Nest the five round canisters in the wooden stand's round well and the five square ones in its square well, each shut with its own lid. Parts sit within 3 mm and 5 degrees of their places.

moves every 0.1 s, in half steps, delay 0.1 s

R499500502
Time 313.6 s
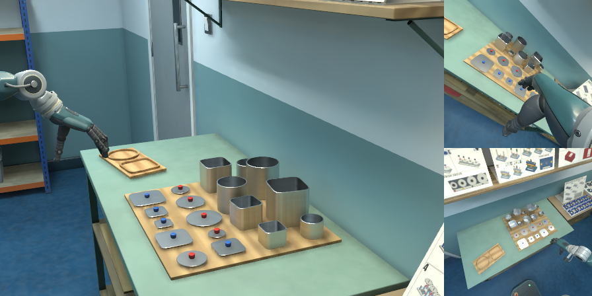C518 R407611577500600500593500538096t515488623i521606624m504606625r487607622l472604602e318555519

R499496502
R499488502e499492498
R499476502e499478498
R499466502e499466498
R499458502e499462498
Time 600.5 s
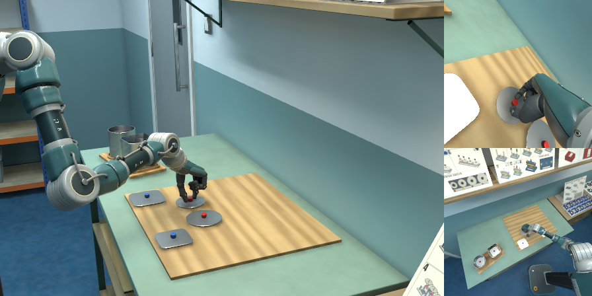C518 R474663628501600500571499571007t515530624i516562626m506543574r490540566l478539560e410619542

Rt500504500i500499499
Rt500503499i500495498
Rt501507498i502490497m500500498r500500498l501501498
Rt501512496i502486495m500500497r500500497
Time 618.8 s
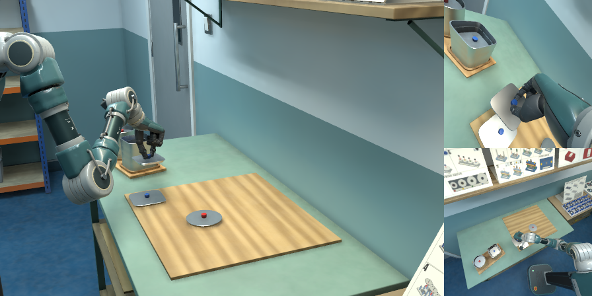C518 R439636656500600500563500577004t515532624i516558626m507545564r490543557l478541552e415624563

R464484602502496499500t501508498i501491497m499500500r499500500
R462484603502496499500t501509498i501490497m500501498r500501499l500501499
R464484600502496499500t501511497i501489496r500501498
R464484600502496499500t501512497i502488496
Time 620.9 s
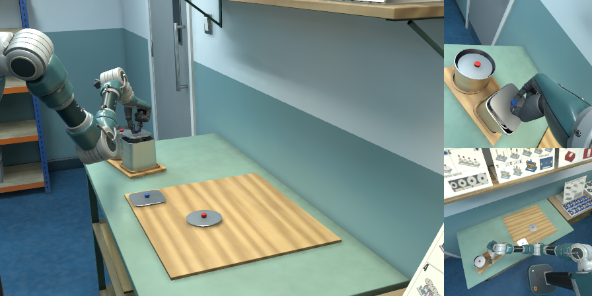C518 R422633710500600500558500581004t515532624i516558626m507544565r490542558l479540553e408617614

hold
R501510498502502501500
R503522497505502503500
R501528496505502503500
R499524496
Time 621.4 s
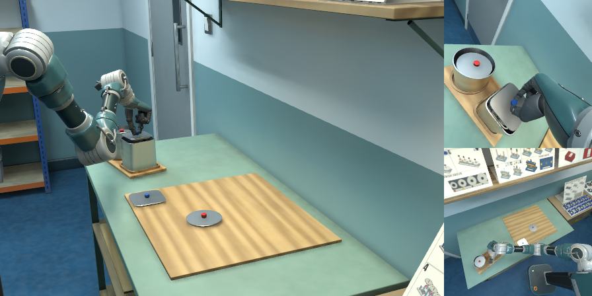C518 R422635710499600501559500581004t515532624i516558626m507544565r490542558l479540553e408617612

R498514499
R498506499m500500501
Rt501508498i501493498
Rt501510497i502491497m500501499r500500499l500501499
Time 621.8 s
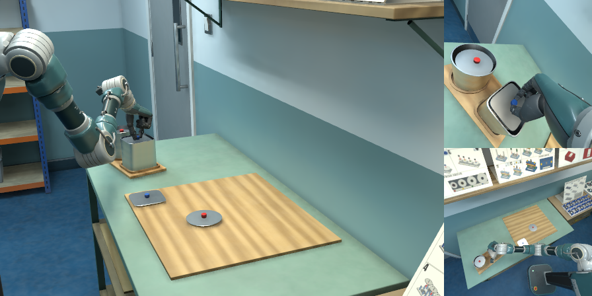C518 R423639710498600503559499580004t515532624i516558626m507544565r490542558l479540553e407618611

Rt501511497i502490497
Rt501512496i502489496m500501498r500501498
Rt501513496i501487495m500500498l500501499
R496500499501500498500
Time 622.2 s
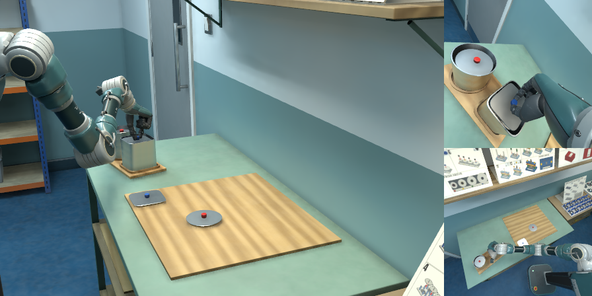C518 R423639710498600502559499580004t515533624i517558626m507545564r490543557l478541552e407619611

R496502499501498498500
R496504499i502488496
R498506499
R498506499
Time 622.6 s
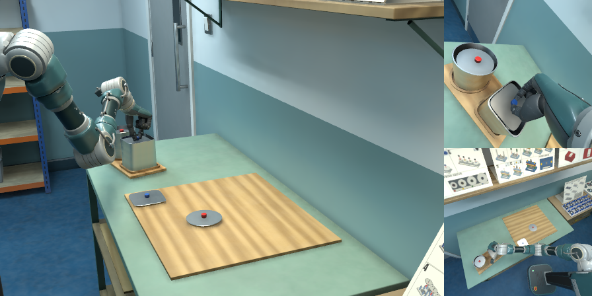C518 R422640710499600503559498581003t515533624i516558626m507545563r490543556l478542551e407619610

R498506499
R498504499
hold
R498500499
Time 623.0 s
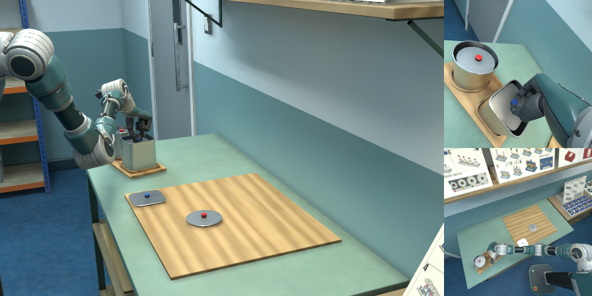C518 R422641710499600503559498581003t515533624i516558626m507545563r490543556l478542551e407619610

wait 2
R499500496
R498498494
R498498494500502500500
R498498494
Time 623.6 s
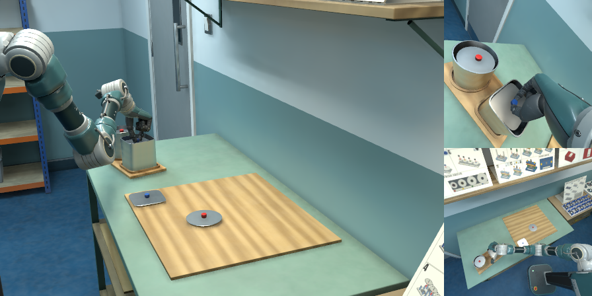C518 R422641710499600503559498581003t515533624i516558626m507545563r490543556l478542551e407619610

R498498494
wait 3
Rt501506498i501493498
R498498499t500501500i500499500
Rt500499500i500501500
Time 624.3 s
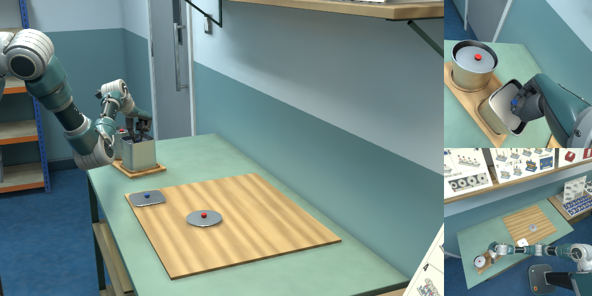C518 R422641710499600503559498580005t515532624i516559626m507545563r490543556l478542551e407619609

R498496499t500498500i500502500
R498490499t500498500i500502500
R498482499t500497500i500503500
R498478499t500493500i499508499m500499504r500498503l501498502
R498478499t500495500r500499503l500499503
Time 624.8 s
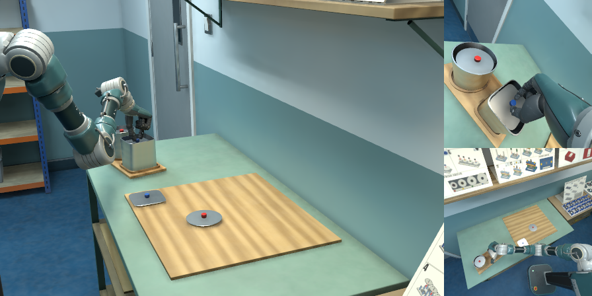C518 R422639710499600503559498580009t515529624i516562626m507545563r490543556l478542551e407619610

R498484499t500497500m499499508r500498507l501498505
Ri500502500l500499504
Rr500500504
Rm500500502r500500502l500500502
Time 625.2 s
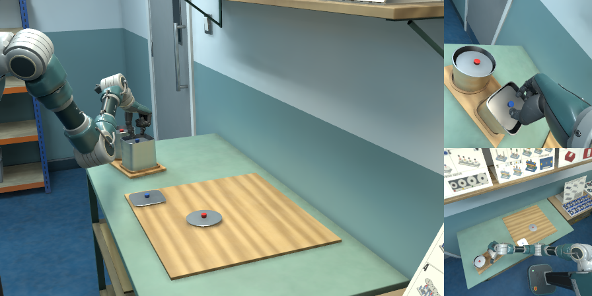C518 R422637710499600503559498580016t515525624i515569625m506543571r490541563l479540556e407618611

Rm500500502r500500502
Rm500500502l500500502
R499496496m500500502
R505488486r500499501e513498493
R513482470500502500500m500501501e520500482
R527488445l501499501
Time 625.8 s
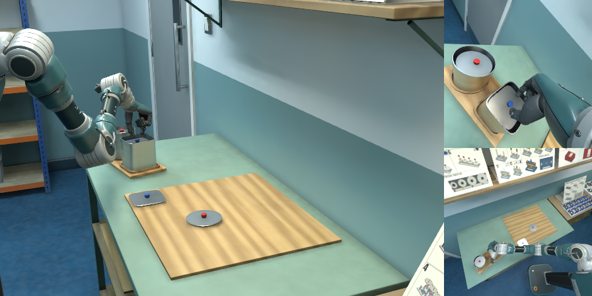C518 R423636709499600503559498581016t515525624i515569625m506543573r490541566l478540559e408618610

R541496425499504498500
R548506413499506498500
R549510409500506500500
R549514409498506501500
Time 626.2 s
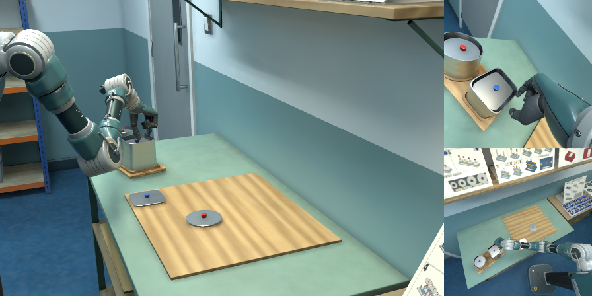C518 R431635695500600503562498579016t515525624i515569625m506544574r490540566l479539560e414621598

R551514408498506499500
R551516408498508499500
R551516408498508501500
R549516409500508500500
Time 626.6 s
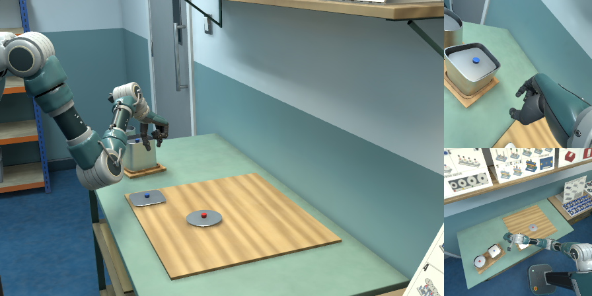C518 R442638675500600502565498576016t515525624i515569625m506544574r490540566l479539560e417623579

R549514409499508498500
R548514407498508499500
R549516409498508501500
R549516409500508500500
